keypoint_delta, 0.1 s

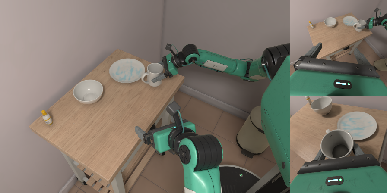R 45 789 809, -81 58 -5, -6 0 100, 77. L 36 565 364, -40 58 71, 90 13 41, 110. Camera 1743, 0 77 64, 100 0 0

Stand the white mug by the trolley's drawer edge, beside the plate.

R508515509495500521505501501 L500500500500500500500500500
